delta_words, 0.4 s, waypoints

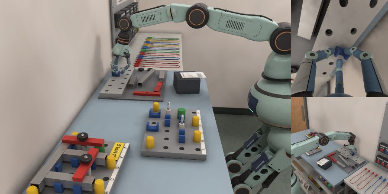R -148 462 1373, -22 98 2, -97 -22 11, 30, tips 0 -23 147, 20 12 147, -20 12 146. Base. Camera 1370, 0 41 91, 100 0 0

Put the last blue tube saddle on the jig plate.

R down 6 close 1t500500500i501500500m499500500 B500500500
